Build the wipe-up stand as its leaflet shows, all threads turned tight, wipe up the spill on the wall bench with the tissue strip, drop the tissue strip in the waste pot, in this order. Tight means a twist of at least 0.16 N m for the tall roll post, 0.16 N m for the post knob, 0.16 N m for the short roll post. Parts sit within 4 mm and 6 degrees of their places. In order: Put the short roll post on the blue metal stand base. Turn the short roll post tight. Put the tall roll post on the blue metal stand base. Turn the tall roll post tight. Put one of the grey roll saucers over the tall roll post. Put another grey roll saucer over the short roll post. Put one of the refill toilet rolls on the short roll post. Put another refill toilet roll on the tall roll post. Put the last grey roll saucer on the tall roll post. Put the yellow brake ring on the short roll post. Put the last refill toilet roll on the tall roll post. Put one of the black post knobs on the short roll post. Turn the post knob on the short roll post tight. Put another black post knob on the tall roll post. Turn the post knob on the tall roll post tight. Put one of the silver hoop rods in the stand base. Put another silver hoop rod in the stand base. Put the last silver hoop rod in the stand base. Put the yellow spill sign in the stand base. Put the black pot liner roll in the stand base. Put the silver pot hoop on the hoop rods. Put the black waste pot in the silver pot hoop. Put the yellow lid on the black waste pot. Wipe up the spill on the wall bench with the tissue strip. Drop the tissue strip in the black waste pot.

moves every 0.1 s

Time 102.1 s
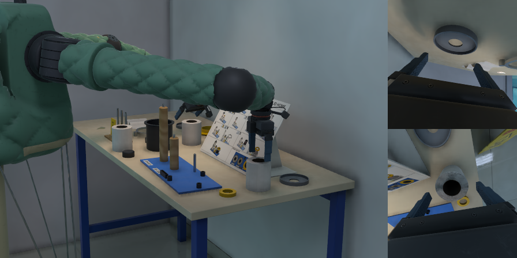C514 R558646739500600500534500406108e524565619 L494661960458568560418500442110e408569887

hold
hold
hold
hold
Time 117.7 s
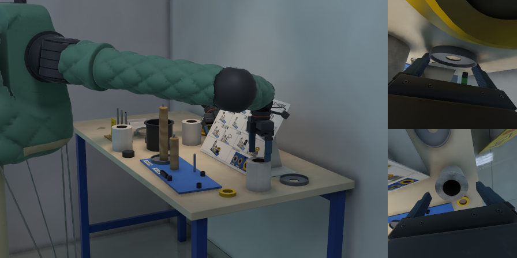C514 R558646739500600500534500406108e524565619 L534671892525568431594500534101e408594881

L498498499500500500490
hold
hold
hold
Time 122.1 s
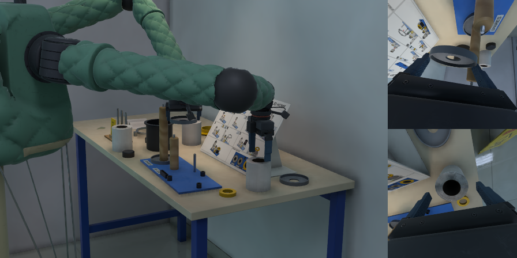C514 R558646739500600500534500406108e524565619 L491627798501571571400500501101e437513846

L482510472502529500500e508506490
L486510478502524500500
L489509484501518500500
L492506490501511500500
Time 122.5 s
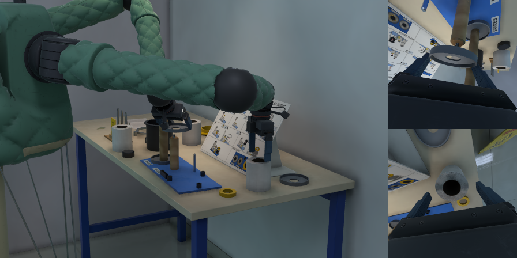C514 R558646739500600500534500406108e524565620 L486632789526569568406500535101e440513843

L495503493500507500500
L497500496500504500500
L498499499
hold
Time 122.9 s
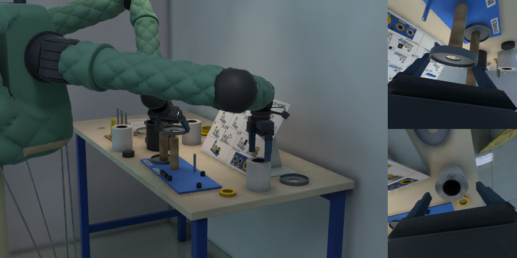C514 R558646739500600500534500406108e524565620 L485633787530568566409499542101e440513842

hold
hold
hold
hold
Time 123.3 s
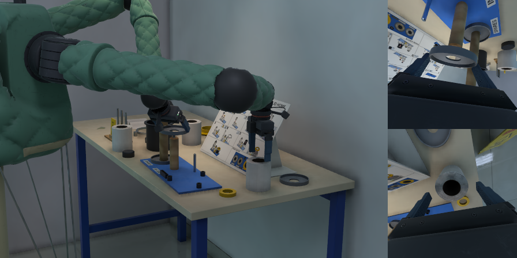C514 R558646739500600500534500406108e524565620 L485633787530568566409499542101e440513842

hold
hold
L498498500500500499500
hold
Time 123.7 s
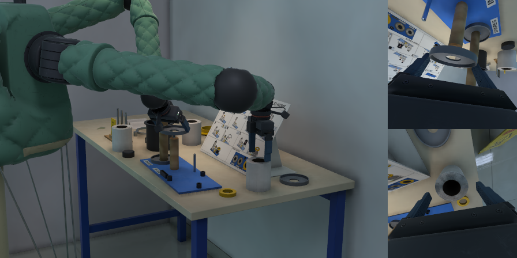C514 R558646739500600500534500406108e524565620 L485633787531568566409500542101e440513842

L499501500
L499504500
L499509499
L499515500
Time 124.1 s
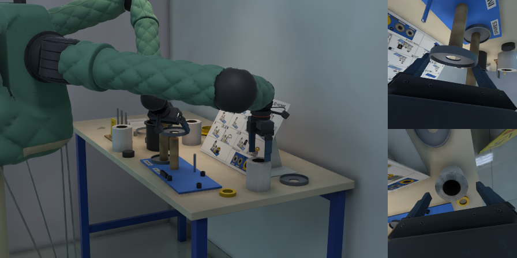C514 R558646739500600500534500406108e524565620 L485635786531568566409500542101e441515841

L499524500
L499530500
L498533500
L498534500
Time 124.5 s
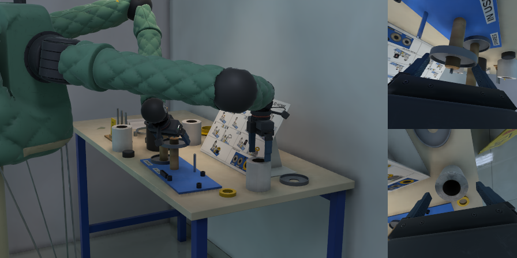C514 R558646739500600500534500406108e524565620 L485647787531568567409500542101e445524840

L498534500e507543505
L499534500e505549508
L498533501e505541503
L499529500e506530496
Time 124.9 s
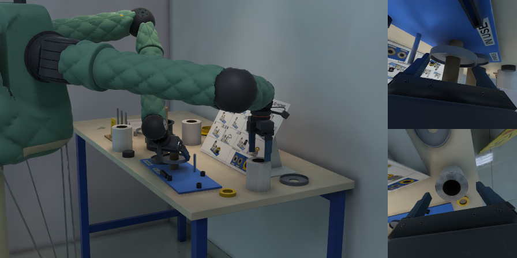C514 R558646739500600500534500406108e524565620 L485662787531568566409500542101e447540841

L499522500e503528499
L499513500e499525506
L498505500e498517506
hold
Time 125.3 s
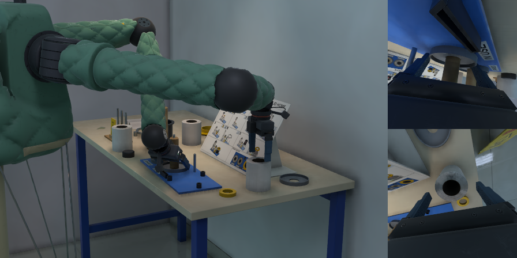C514 R558646739500600500534500406108e524565620 L485669787531568566409500542101e447549843

hold
hold
L499499500501500500510
hold
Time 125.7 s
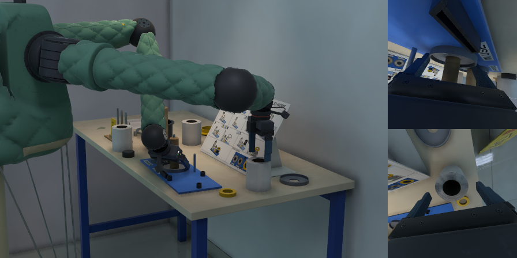C514 R558646739500600500534500406108e524565620 L485669787531568567409500542101e447549843

L499499500500500500500
hold
hold
hold
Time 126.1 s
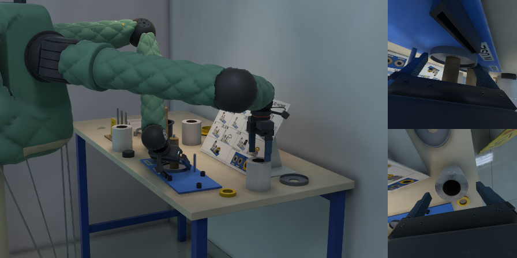C514 R558646739500600500534500406108e524565620 L485669787531568567409500542110e447549843

L495490493
L492479486
L490466482500499500500
L490458484500497500500
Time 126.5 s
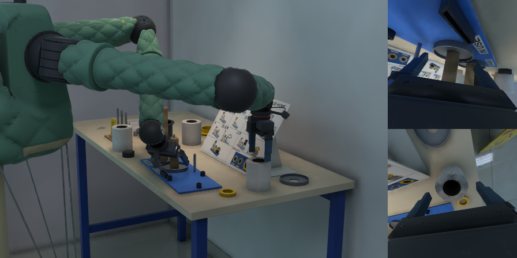C514 R558646739500600500534500406108e524565620 L483662782530568567409500542110e448545842

L491450491500494500500e496474501
L489446499500491500500e492471507
L480448509500489500500e487472514
L468456516500489500500e485464513
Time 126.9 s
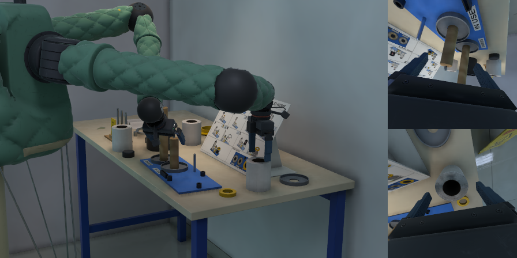C514 R558646739500600500534500406108e524565620 L478641781523568569405500531110e444533845

L457470522501490500500e486463508
L449481524501490500500e485474513
L446492526500489500500e483493523
L445498529500489500500e483489520
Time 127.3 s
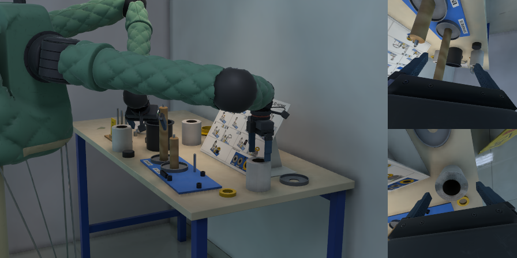C514 R558646739500600500534500406108e524565620 L459632790513568572402501518110e437521851

L446501533500489501500e483480514
L450501535500489501500e480484519
L456501539500489500500
L461501545500489500500e464507546
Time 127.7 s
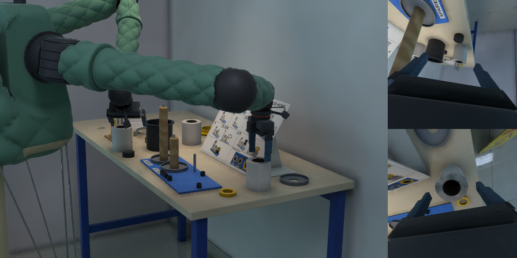C514 R558646739500600500534500406108e524565620 L439633804503568573400501503110e428515860

L469502550500490500500e458509549
L475502553500490501500
L483501556501489500500
L489500557501489500500
